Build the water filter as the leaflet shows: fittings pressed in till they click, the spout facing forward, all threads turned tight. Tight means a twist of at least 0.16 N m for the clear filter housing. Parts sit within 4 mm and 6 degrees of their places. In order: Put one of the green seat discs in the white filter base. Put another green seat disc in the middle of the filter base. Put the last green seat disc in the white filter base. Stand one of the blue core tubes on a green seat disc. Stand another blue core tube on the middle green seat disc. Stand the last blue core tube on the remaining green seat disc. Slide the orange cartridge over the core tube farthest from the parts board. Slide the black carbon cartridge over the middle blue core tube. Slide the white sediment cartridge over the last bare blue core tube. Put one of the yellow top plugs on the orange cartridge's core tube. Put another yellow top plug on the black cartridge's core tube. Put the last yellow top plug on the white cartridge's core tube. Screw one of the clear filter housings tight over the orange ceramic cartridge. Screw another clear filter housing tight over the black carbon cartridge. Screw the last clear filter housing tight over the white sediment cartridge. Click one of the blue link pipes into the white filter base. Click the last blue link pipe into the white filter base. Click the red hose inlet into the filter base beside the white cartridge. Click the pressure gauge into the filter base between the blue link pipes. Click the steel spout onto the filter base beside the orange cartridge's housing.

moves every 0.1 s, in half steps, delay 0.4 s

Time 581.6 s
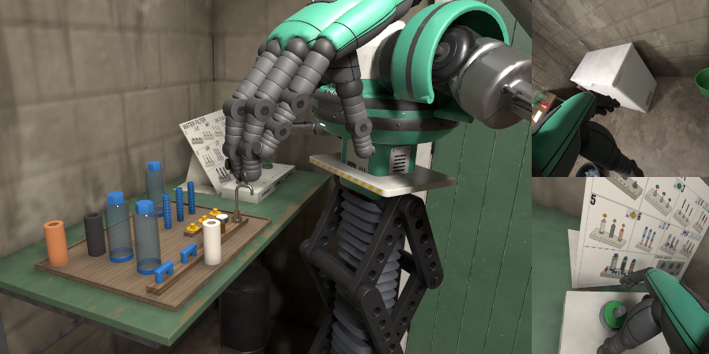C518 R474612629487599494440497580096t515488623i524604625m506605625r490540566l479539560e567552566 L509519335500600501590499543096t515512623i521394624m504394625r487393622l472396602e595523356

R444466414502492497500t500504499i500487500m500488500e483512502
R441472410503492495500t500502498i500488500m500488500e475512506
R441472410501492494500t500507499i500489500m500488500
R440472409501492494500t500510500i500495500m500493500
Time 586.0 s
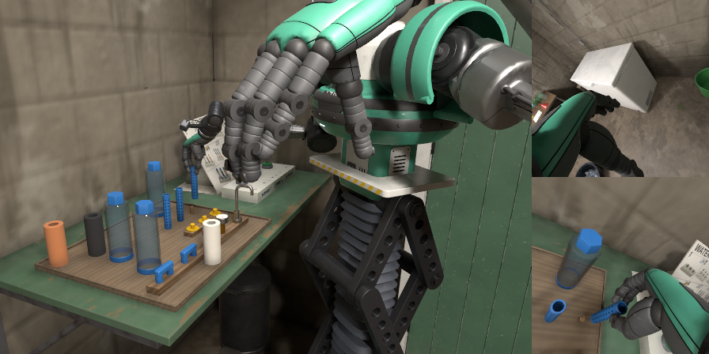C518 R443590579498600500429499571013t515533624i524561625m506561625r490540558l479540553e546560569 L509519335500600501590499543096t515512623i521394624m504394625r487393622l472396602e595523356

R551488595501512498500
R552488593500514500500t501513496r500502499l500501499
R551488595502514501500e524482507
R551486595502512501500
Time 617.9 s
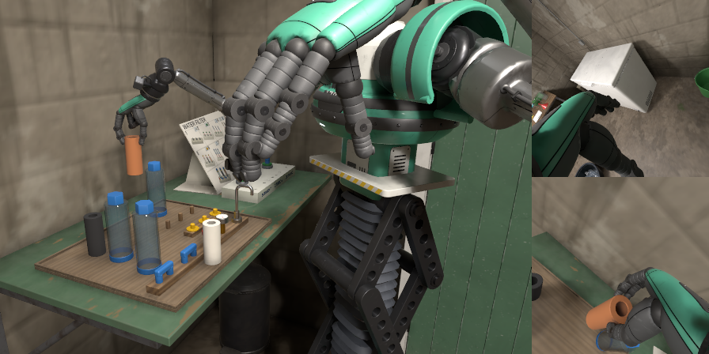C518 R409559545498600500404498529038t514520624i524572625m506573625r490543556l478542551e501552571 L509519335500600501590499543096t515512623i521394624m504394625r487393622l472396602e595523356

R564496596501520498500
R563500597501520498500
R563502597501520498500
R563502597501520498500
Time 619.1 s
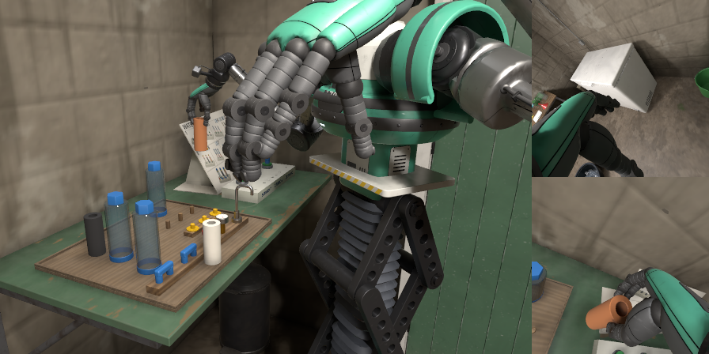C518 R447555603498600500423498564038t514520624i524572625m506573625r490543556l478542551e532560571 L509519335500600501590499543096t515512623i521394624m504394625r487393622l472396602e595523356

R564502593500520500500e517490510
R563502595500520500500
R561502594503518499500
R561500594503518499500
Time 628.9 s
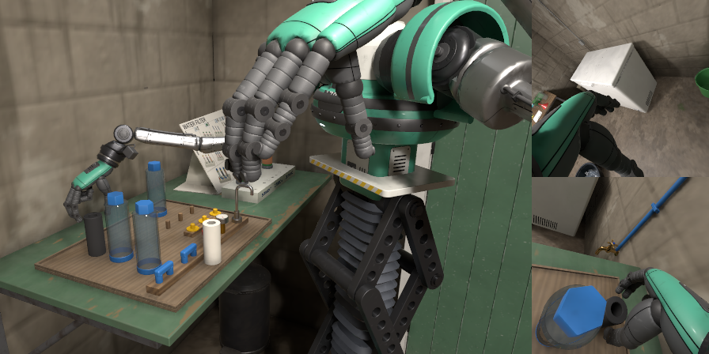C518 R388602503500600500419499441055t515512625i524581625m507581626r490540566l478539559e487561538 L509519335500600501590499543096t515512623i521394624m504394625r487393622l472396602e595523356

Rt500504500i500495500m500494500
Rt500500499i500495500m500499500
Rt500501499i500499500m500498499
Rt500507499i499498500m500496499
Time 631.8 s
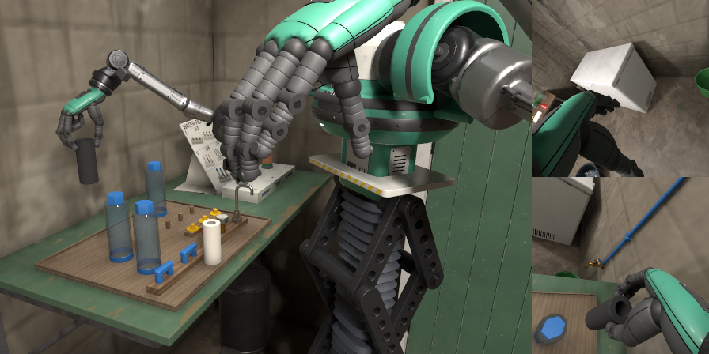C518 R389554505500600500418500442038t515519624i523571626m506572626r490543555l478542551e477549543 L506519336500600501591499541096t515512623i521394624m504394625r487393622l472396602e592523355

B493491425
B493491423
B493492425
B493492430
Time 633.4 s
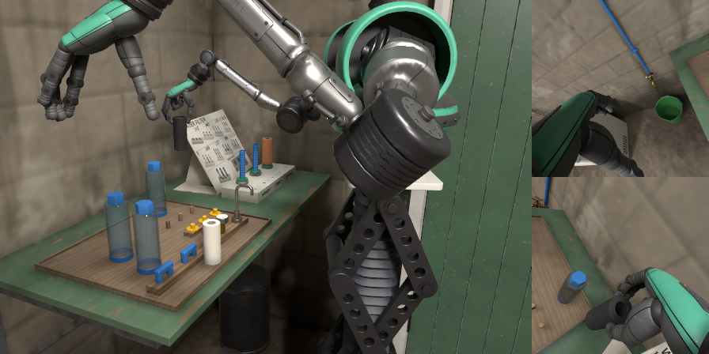C518 R429554593500600500401500489038t515519624i523571626m506572626r490543555l478542551e523549583 L449519388501600500600499492096t515512623i521394624m504394625r487393622l472396602e535523363

R510486511500504500500t499515497
R524474526500510500500
R543472546500518500500
R558480559500522500500
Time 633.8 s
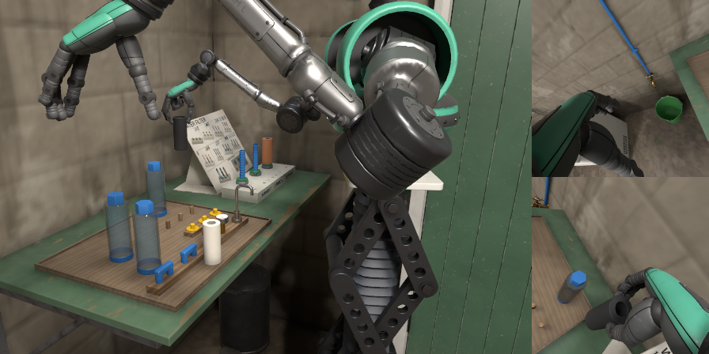C518 R429554593500600500401500489038t515519624i523571626m506572626r490543555l478542551e523549583 L450518388501600500600499492096t515512623i521394624m504394625r487393622l472396602e535523363

R569490573500526500500
R571500576500528500500
R573506577501530498500
R571508576501530498500
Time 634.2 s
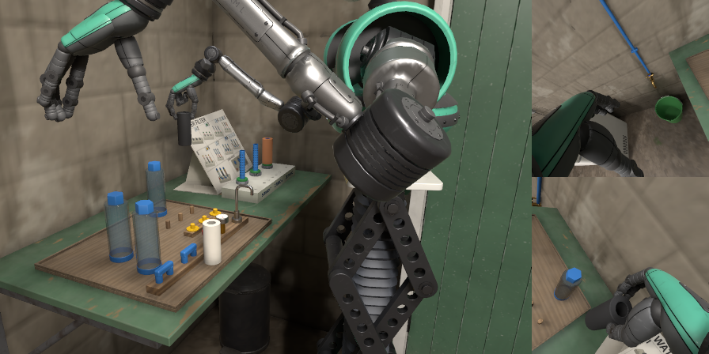C518 R435550600499600500400499498038t514519624i523571626m506572626r490543555l478542551e528549586 L449519388501600500600499492096t515512623i521394624m504394625r487393622l472396602e535523363

R571508576499530497500
R570506578498530499500
R572506579500530500500t502515497
R573508577501528498500e534510501
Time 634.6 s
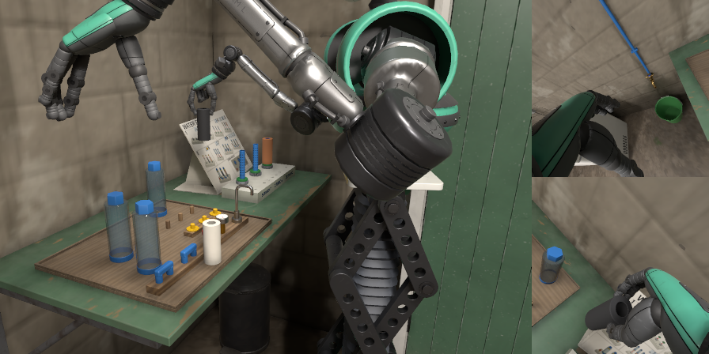C518 R450550615499600501402499518038t514519624i523571626m506572626r490543555l478542551e540552590 L450519388501600500600499492096t515512623i521394624m504394625r487393622l472396602e535523363

R573508577501528498500
R571508576501530498500
R571510576501530498500
R569514575501528498500
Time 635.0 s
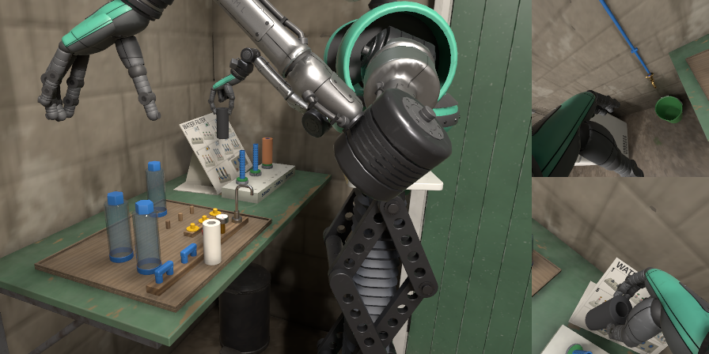C518 R465551631498600500408498539038t514519624i523571626m506572626r490543555l478542551e548554592 L450519388501600500600499492096t515512623i521394624m504394625r487393622l472396602e535523363

R563522567501526498500
R553528556501522498500
R538530538500514500500
R523524525500508500500
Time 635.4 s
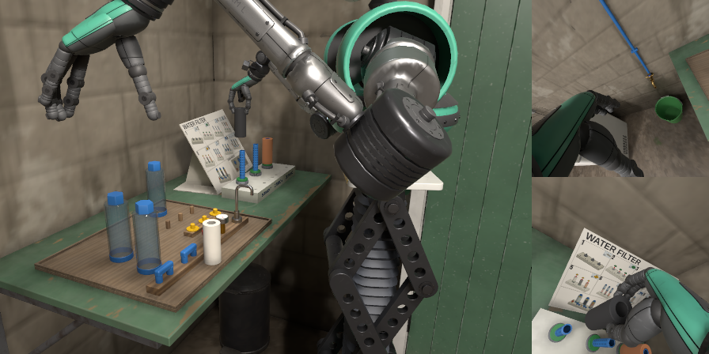C518 R479553647499600501418498557038t515519624i523571626m506572626r490543555l478542551e554556592 L450519388501600500600499492096t515512623i521394624m504394625r487393622l472396602e535523363

R510516511501504498500
hold
hold
hold
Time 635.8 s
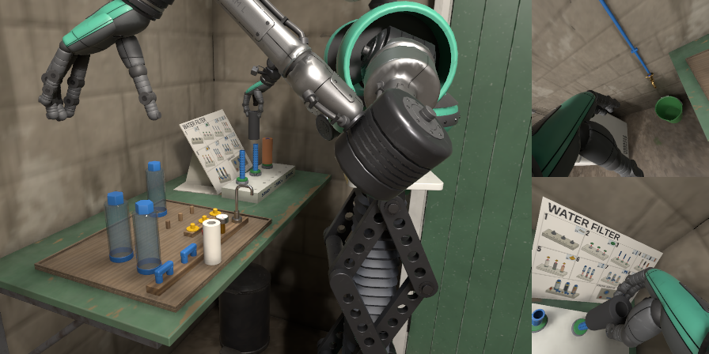C518 R489558657498600501426498567038t515519624i523571626m506572626r490543555l478542551e558557591 L450519388501600500600499492096t515512623i521394624m504394625r487393622l472396602e535523363

R498506499
R497514501
R499520502499502502500
R500522500
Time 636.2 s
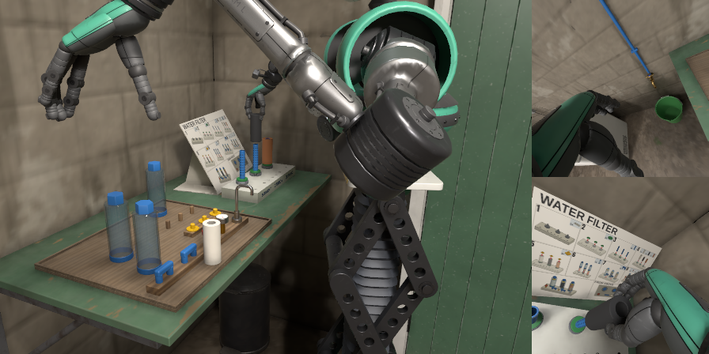C518 R490559658499600501427498568038t515519624i523571626m506572626r490543555l478542551e558557591 L450519388501600500600499492096t515512623i521394624m504394625r487393622l472396602e535523363

R500528500
R500538500
R500550500
R501560498
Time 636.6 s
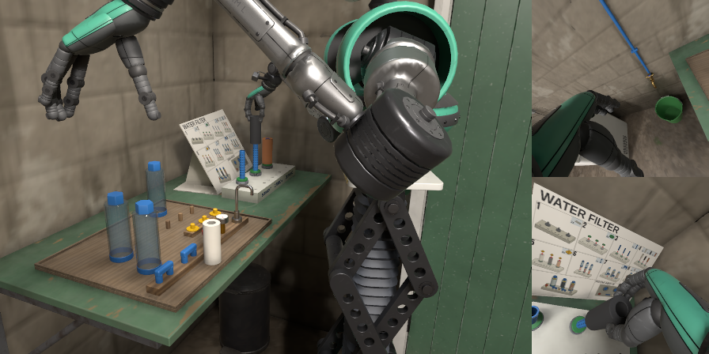C518 R489563659498600501428498569038t515519624i523571626m506572626r490543555l478542551e558559589 L450519388501600500600499492096t515512623i521394624m504394625r487393622l472396602e535523363

R501568498
R500568500
R500562500
R500550500
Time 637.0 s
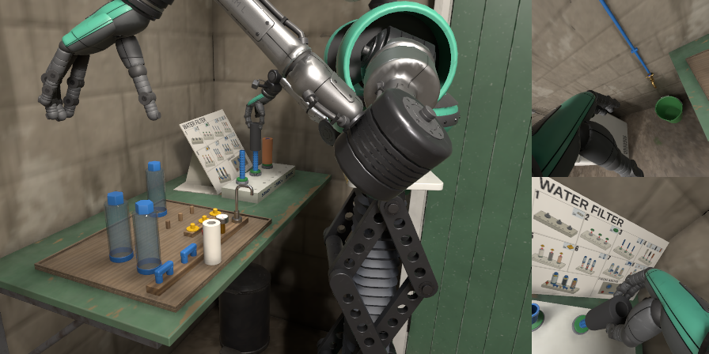C518 R489572659498600501428498569038t515519624i523571626m506572626r490543555l478542551e560562586 L450519388501600500600499492096t515512623i521394624m504394625r487393622l472396602e535523363

R501538498
R502524501
R500512500
hold
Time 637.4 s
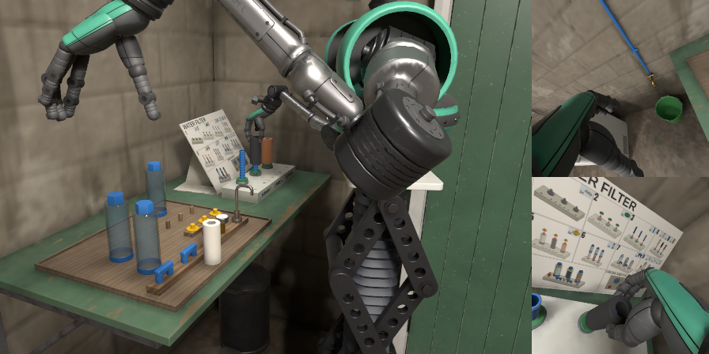C518 R489585659498600500428498569038t515519624i523571626m506572626r490543555l478542551e561564582 L450519388501600500600499492096t515512623i521394624m504394625r487393622l472396602e535523363

hold
hold
R500498500t500508499i500496499m500496499
Rt500499500i500499500m500499500
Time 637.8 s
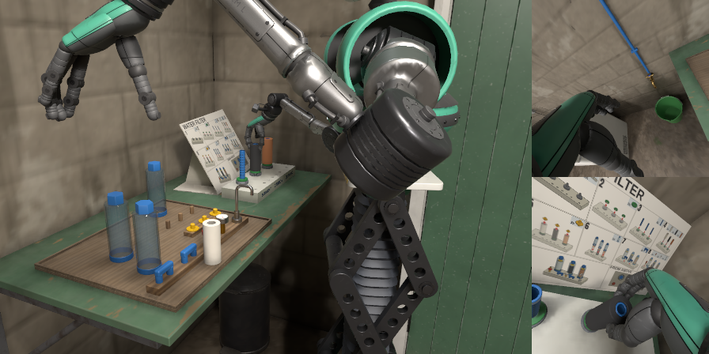C518 R489590659498600501428498569038t515519624i523571626m506572626r490543555l478542551e561565581 L450519388501600500600499492096t515512623i521394624m504394625r487393622l472396602e535523363

Ri500501500m500501500
R500496500t500499500i500502500m500502500
R500488500t500499500i500503500m500503500
R500478500t500498500i500503500m500503500
R500466500t500496500i500506500m500505500r500498504l501498502
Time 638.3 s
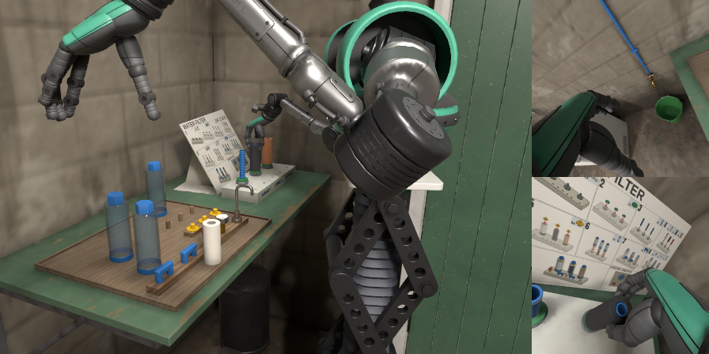C518 R489590659498600501428498569040t514517624i524572626m506572626r490543555l478542551e561565581 L450519388501600500600499492096t515512623i521394624m504394625r487393622l472396602e535523363

R499460497500498500500t500498500i500503500m500502500r500499504l500499502
R498456476500494500500t501494500i500507500m500507500r500498507l501498506
R493458449500490500500t501497500l500500504
R489472419500484500500r500500504l500499502
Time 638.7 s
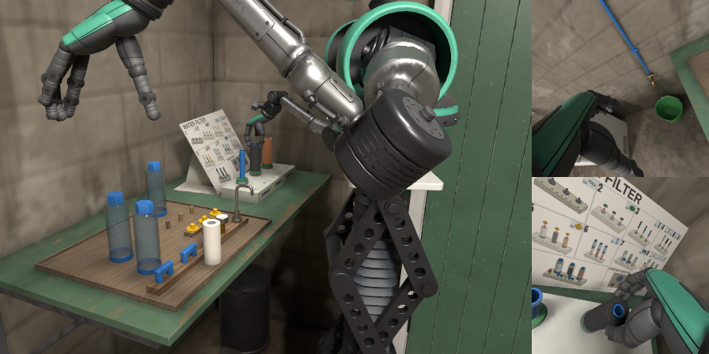C518 R489586659498600501428498569046t514515624i524576626m506577626r490543556l478542551e561564582 L450519388501600500600499492096t515512623i521394624m504394625r487393622l472396602e535523363

R487486400500478500500r500500502l500500502
R486500390498476499500r500500502
R487504388498476499500
R486506390498476499500r500500502l500500502
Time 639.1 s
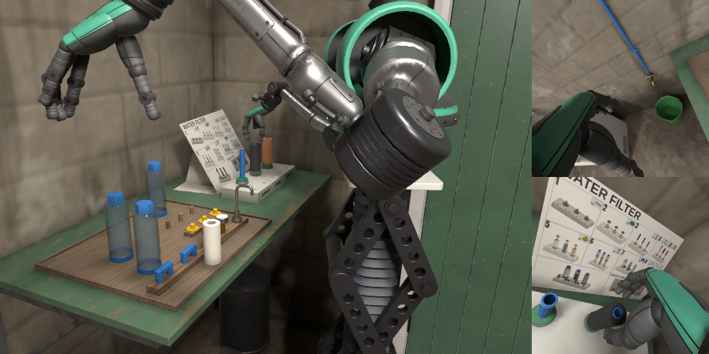C518 R488578649498600501423497564057t515511625i524582626m506583626r490541563l478540556e563566580 L450519388501600500600499492096t515512623i521394624m504394625r487393622l472396602e535523363

R484508389498476499500r500499501
R484508389498476499500r500499501
R484508389498476499500l501499501
R486506390498476499500
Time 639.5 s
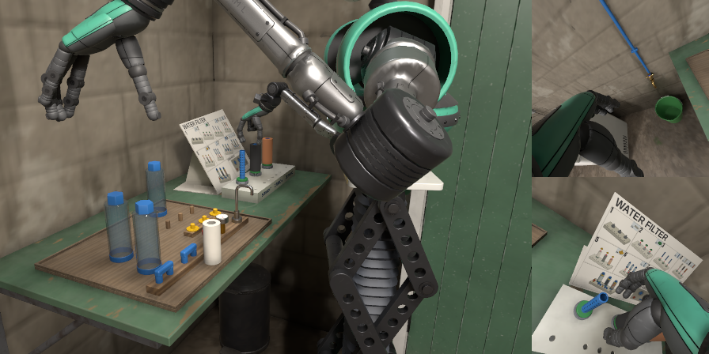C518 R485578626498600501413498550057t515511624i524583626m506583626r490541565l478540558e568570571 L450519388501600500600499492096t515512623i521394624m504394625r487393622l472396602e535523363

R486506390499476502500
R486506390499476502500
R486506390498476499500
R485506391498478499500e518496501
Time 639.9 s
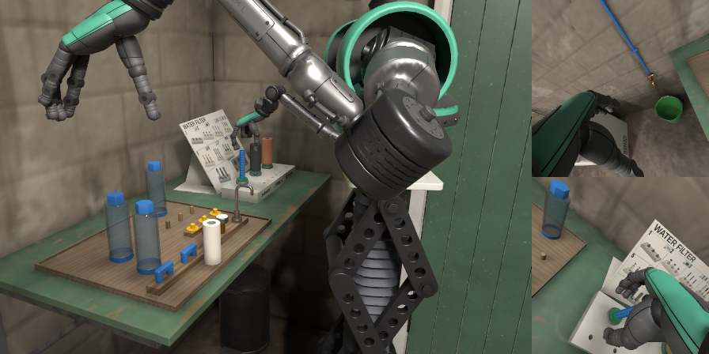C518 R482580603499600501406499534057t515511624i524583626m506583626r490540566l479539560e572573564 L450519388501600500600499492096t515512623i521394624m504394625r487393622l472396602e535523363

R485506391497476501500e517496507
R485508391499476502500e505500499
R486506390500476500500e494506487
R486506390498476499500
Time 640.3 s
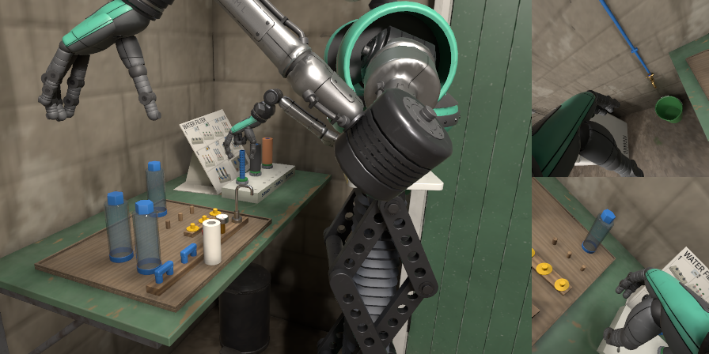C518 R479582580499600501402499518057t515511624i524583626m506583626r490540566l479539560e576573560 L450519388501600500600499492096t515512623i521394624m504394625r487393622l472396602e535523363

R484506389498476499500
R483508390499478502500
R485510391499478502500
R485510391497476501500e472504497
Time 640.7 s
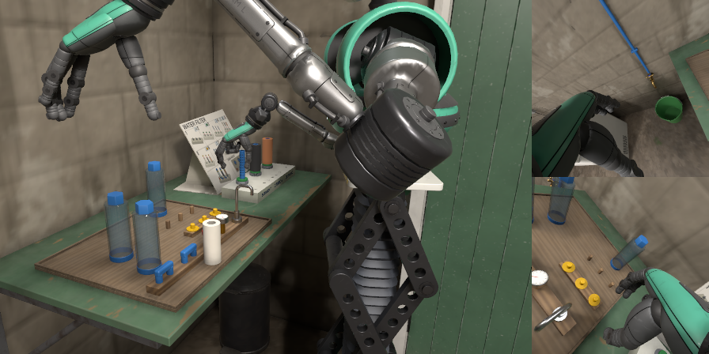C518 R476584557499600501400499501057t515511624i524583626m506583626r490540566l479539560e576574558 L450518388501600500600499492096t515512623i521394624m504394625r487393622l472396602e535523363

R486512390498476499500e463500508
R485512391500476500500
R485510391499476502500
R486510390497476501500e449502491
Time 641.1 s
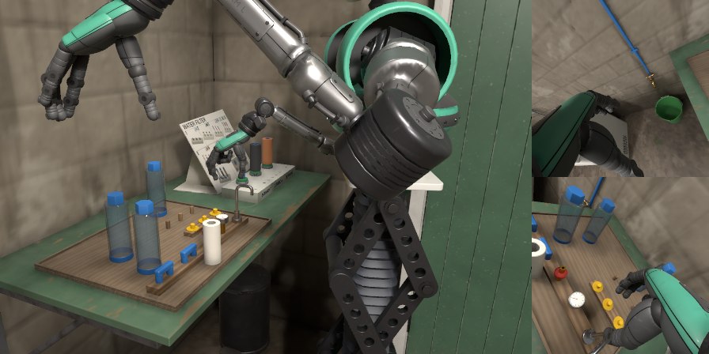C518 R473586534499600500401499484057t515511624i524583626m506583626r490540566l479539560e571575556 L450519388501600500600499492096t515512623i521394624m504394625r487393622l472396602e535523363

R485512391497478501500e445500495
R486520401500480500500e445496503
R489528417500482500500e456496495
R493530445497488501500e478498494
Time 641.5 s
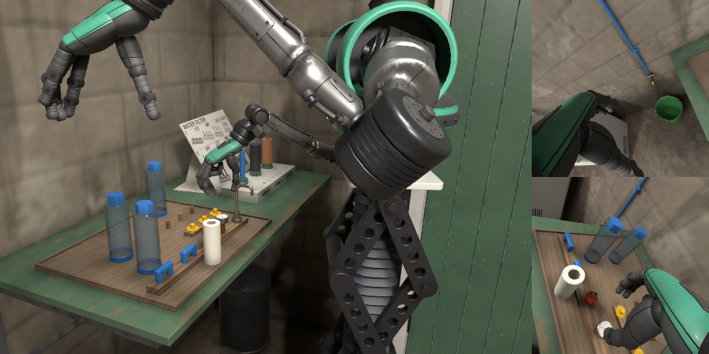C518 R470589512500600500405500468057t515511624i524583626m506583626r490540566l479539560e561576554 L450519388501600500600499492096t515512623i521394624m504394625r487393622l472396602e535523363

R498528468497494501500
R498516487
hold
hold
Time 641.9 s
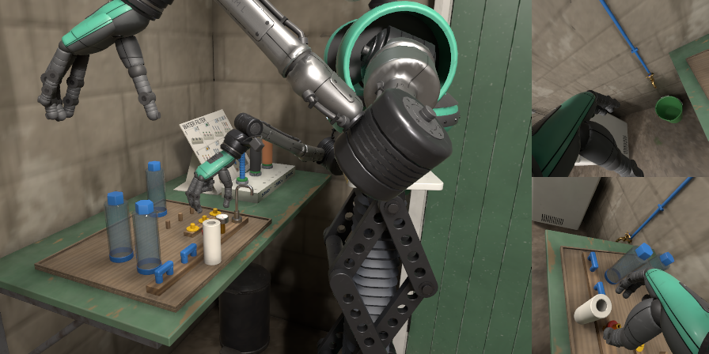C518 R468594496500600501410500457057t515511624i524583626m506583626r490540566l479539560e553575554 L450519388501600500600499492096t515512623i521394624m504394625r487393622l472396602e535523363

hold
hold
hold
R502500501
R501500503
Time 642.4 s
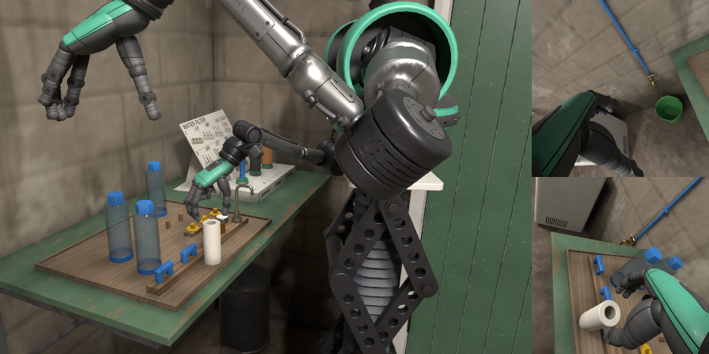C518 R467597493500600500410500456057t515511624i524583626m506583626r490540566l479539560e552575553 L450519388501600500600499492096t515512623i521394624m504394625r487393622l472396602e535523363

hold
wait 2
R501512498
R504524498499498497500
R503532499
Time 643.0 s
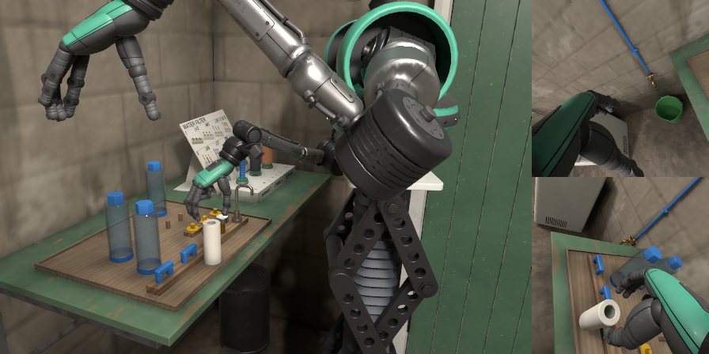C518 R468597493500600500410500456057t515511624i524583626m506583626r490540566l479539560e552575553 L450519388501600500600499492096t515512623i521394624m504394625r487393622l472396602e535523363

R500532500500500500500t500503500i500498500m500497500
R500528500t500505500i500495500m500494500
R503520499
R502510501t500504500i500495500m500494499
R500502500t500504500i500494500m500494499
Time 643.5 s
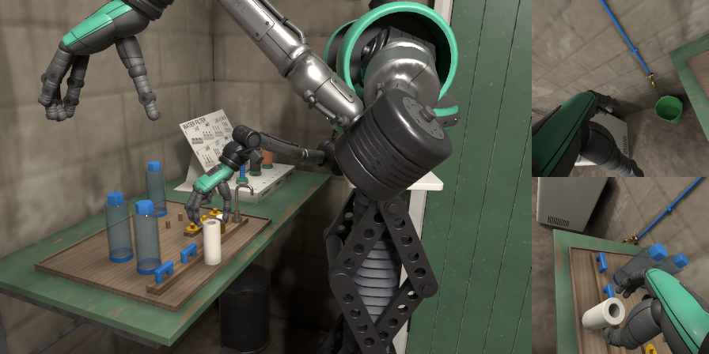C518 R468602493501600500411501455057t515511624i524583626m506583626r490540566l479539560e554575553 L450519388501600500600499492096t515512623i521394624m504394625r487393622l472396602e535523363

Rt500504500i500494500m500494500
Rt500504500i500494500m500495500
Rt500499500i500497500m500498500
Rt500505499i500497499r500500499l500500499
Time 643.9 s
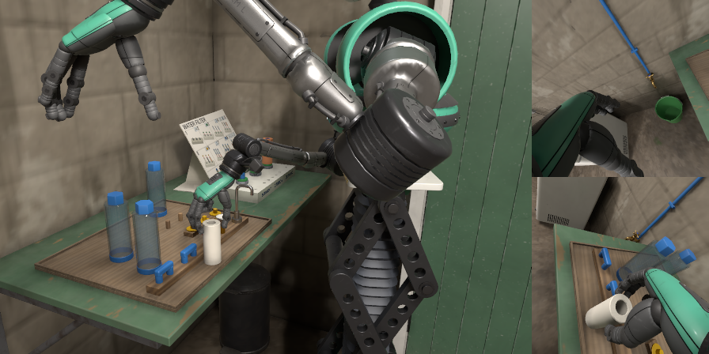C518 R468605493501600500410500456047t515515625i524578626m506577626r490540566l479539560e555575553 L450519388501600500600499492096t515512623i521394624m504394625r487393622l472396602e535523363

Rt500512498i499495498m500496498r500500497l500500498
Rt501517497i499494498m500495498l501500497
R500498500m500494498r500500497
R500490500i499492499m500493498r500500497l501501497
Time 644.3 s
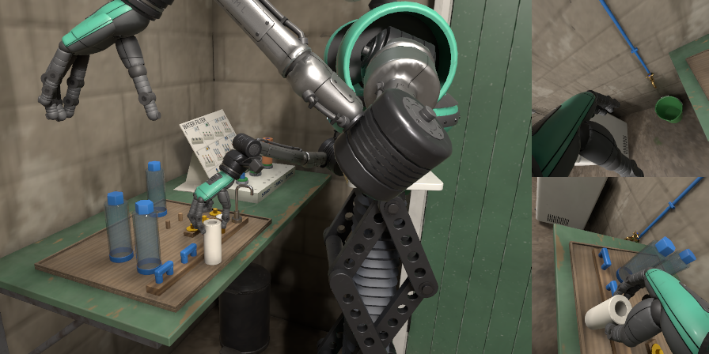C518 R468605493501600500410500456041t515516625i524572626m506572626r490540566l479539560e555575553 L450519388501600500600499492096t515512623i521394624m504394625r487393622l472396602e535523363

R500478500r500500497
R500458500r500500497l500500498
R500440504r500500497l500500498
R496424519
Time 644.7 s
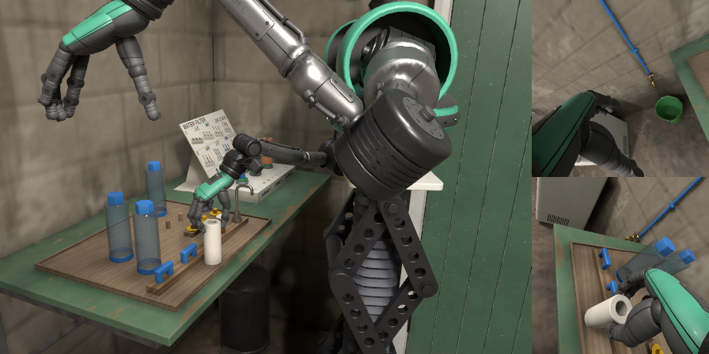C518 R468605493501600500410500456038t515519624i524572625m506572625r490540563l479539557e555575553 L450519388501600500600499492096t515512623i521394624m504394625r487393622l472396602e535523363

R494418538500502500500r500501497l500501498
R490424564500506500500
R489438586501506498500
R487454601501506498500r499501499l500501499
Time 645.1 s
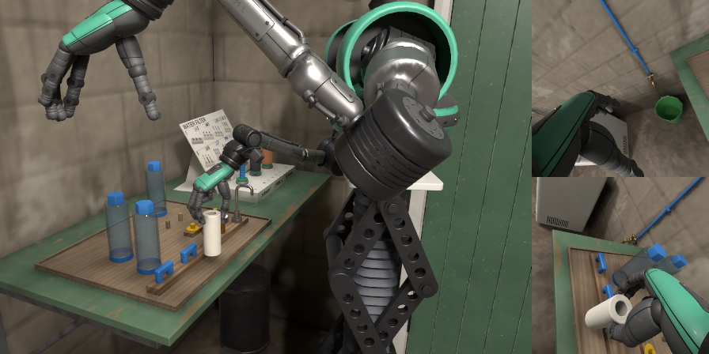C518 R468596494500600500410500456038t515519624i524572625m506572625r490540559l479540554e552575553 L450519388501600500600499492096t515512623i521394624m504394625r487393622l472396602e535523363

R487468606500508500500
R488476607500508500500
R490480608500508500500r500502499l500501499
R492482609500508500500
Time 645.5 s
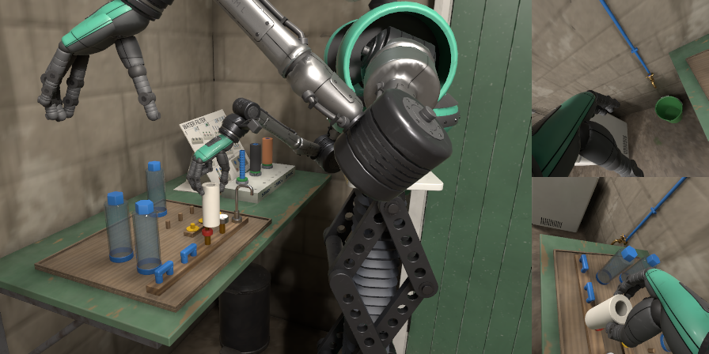C518 R466581508500600500409500459038t515519624i524572625m506572625r490541557l479540552e549573560 L450519388501600500600499492096t515512623i521394624m504394625r487393622l472396602e535523363

R495482611501508498500
R497482612501508498500e516486532
R498482610500508500500
R502484610500508500500
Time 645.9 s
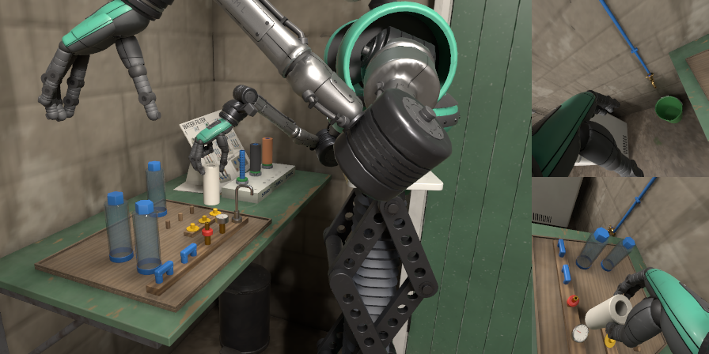C518 R464576530500600500407499464038t515519624i524572625m506572625r490542556l478542551e552570570 L450519388501600500600499492096t515512623i521394624m504394625r487393622l472396602e535523363

R505484610503508499500
R508482609503508499500
R511482608500508500500
R515482609500508500500e513488521
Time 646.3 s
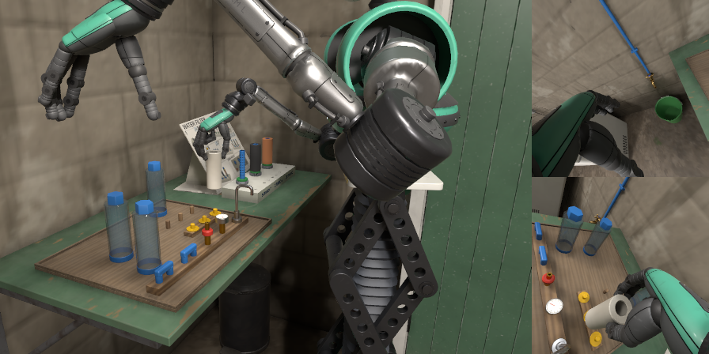C518 R463572553500600499405500469038t515519624i524572625m506572625r490543556l478542551e556567577 L450519388501600500600499492096t515512623i521394624m504394625r487393622l472396602e535523363

R518482608500508500500e509488519
R521482607501508498500e507486523
R522480608503508499500
R523478606503508499500
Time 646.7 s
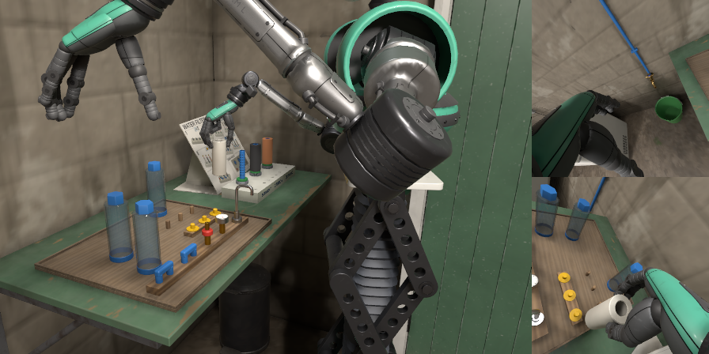C518 R465568575500600500403499474038t515519624i524572625m506572625r490543556l478542551e559564582 L450519388501600500600499492096t515512623i521394624m504394625r487393622l472396602e535523363

R527474604500508500500
R528472602500508500500
R528474602500508500500
R528484595501508498500
